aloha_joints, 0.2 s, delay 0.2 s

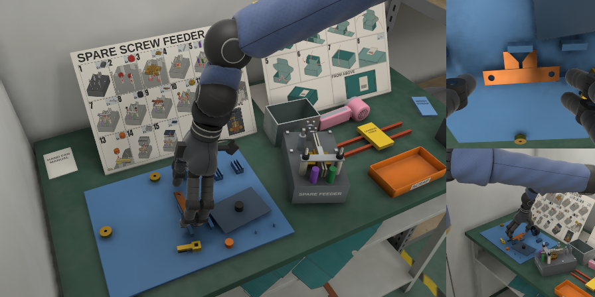R joints 72 41 -103 98 -50 -11 -13, 730 -133 48, 9 29 -95, -90 43 4, 101, tips 0 -63 177, 15 61 178, -15 61 178. Torso joints 898. Base. Camera 268 198 734, 52 -51 -69, -69 -72 0
[1.257, 0.712, -1.792, 1.717, -0.877, -0.201, -0.227, 0.66, 0.000, -0.063, 0.177, 0.015, 0.061, 0.178, -0.015, 0.061, 0.178, 0.898, 0.000, 0.000, 0.000]

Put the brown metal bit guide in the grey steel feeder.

[1.242, 0.708, -1.795, 1.701, -0.861, -0.205, -0.241, 0.66, 0.000, -0.063, 0.177, 0.015, 0.061, 0.178, -0.015, 0.061, 0.178, 0.898, 0.000, 0.000, 0.000]
